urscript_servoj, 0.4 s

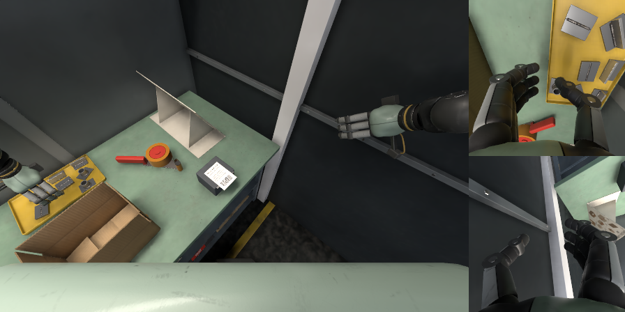R joints 2 84 8 125 -61 -8 13, 531 -360 333, 61 25 -75, -34 94 4, 59, tips 0 -40 145, 23 37 146, 0 37 146, -23 38 146. L joints 95 76 -125 64 -66 16 -52, 403 671 110, -5 -5 -100, 68 73 -7, 26, tips 0 23 145, 23 -21 147, 0 -21 147, -23 -21 146. Torso joints 831. Base. Head 0 55. Camera 126 1 746, 57 0 -82, 0 -100 0
servoj([0.0369, 1.4575, 0.1334, 2.1880, -1.0691, -0.1362, 0.2263]) # right
rq_move(136) # right
set_thumb([0.000, -0.040, 0.145]) # right
set_index([0.023, 0.037, 0.146]) # right
set_middle([0.000, 0.037, 0.146]) # right
set_ring([-0.023, 0.038, 0.146]) # right
servoj([1.6606, 1.3213, -2.1903, 1.1189, -1.1461, 0.2843, -0.9090]) # left
rq_move(203) # left
set_thumb([0.000, 0.023, 0.145]) # left
set_index([0.023, -0.021, 0.147]) # left
set_middle([0.000, -0.021, 0.147]) # left
set_ring([-0.023, -0.021, 0.146]) # left
set_torso([0.831])
set_base([0.000, 0.000, 0.0000])
set_head([0.0003, 0.9610])

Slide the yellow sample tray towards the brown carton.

servoj([0.0361, 1.4566, 0.1337, 2.1877, -1.0690, -0.1370, 0.2253]) # right
set_index([0.023, 0.038, 0.146]) # right
set_ring([-0.023, 0.038, 0.147]) # right
servoj([1.4549, 1.2657, -2.1538, 1.0431, -0.9950, 0.3406, -0.8450]) # left
rq_move(224) # left
set_thumb([0.000, 0.014, 0.143]) # left
set_index([0.023, -0.016, 0.145]) # left
set_middle([0.000, -0.016, 0.145]) # left
set_ring([-0.023, -0.017, 0.146]) # left
set_base([0.000, 0.000, 0.0002])
